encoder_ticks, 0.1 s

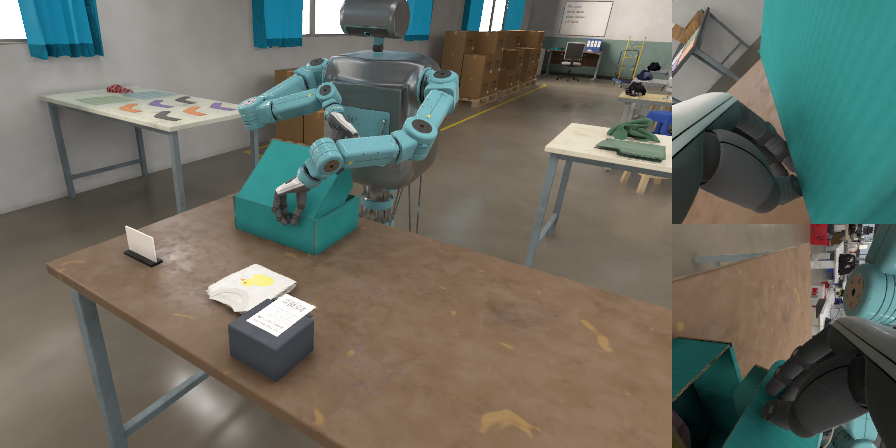R joints 74 20 -79 136 31 -76 -1, 373 60 1008, 67 7 -74, -10 99 0, 5, tips 14 37 124, 21 57 126, 4 57 125. L joints 76 15 -66 49 92 -65 -58, 617 73 892, 5 0 -100, -17 99 -1, 5, tips 15 -37 124, 21 -56 125, 4 -57 125. Torso joints 299. Base. Camera 1473 795 1395, -76 -51 -42, -57 82 3
2887,2271,1151,3592,2404,1178,2040,5,14,37,124,21,57,126,4,57,125,2916,2220,1302,2606,3093,1306,1387,5,15,-37,124,21,-56,125,4,-57,125,299,0,0,2048

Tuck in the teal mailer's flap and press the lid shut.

2867,2289,1117,3601,2329,1214,2014,5,15,37,124,21,56,125,4,58,126,2916,2219,1302,2605,3094,1306,1386,4,15,-37,124,21,-57,125,4,-56,126,299,0,0,2048
